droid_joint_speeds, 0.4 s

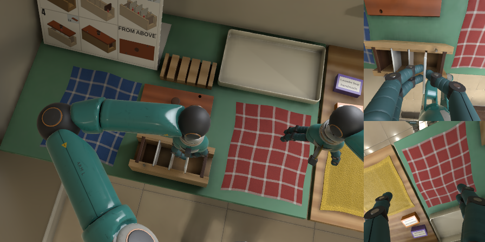R joints 105 34 -82 80 97 -83 -23, 507 -12 166, 0 0 -100, 0 100 0, 126, tips 0 -75 146, 12 74 147, -12 74 147. L joints 59 81 -43 132 -87 94 -7, 325 271 149, -8 1 -100, 31 -95 -3, 0, tips 0 9 145, 12 -8 146, -12 -7 147. Torso joints 464. Base. Camera 129 166 1121, 26 17 -95, 51 -86 -1

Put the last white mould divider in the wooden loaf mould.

[0.00, 0.00, 0.00, 0.00, 0.00, 0.00, 0.00, 0.00, 0.000, 0.000, 0.000, 0.000, 0.000, 0.000, 0.000, 0.000, 0.000, -0.01, -0.04, -0.03, -0.03, -0.02, 0.02, -0.02, 1.00, 0.000, 0.000, 0.000, 0.000, 0.000, 0.000, 0.000, 0.000, 0.000, 0.000, 0.000, 0.000, 0.000]
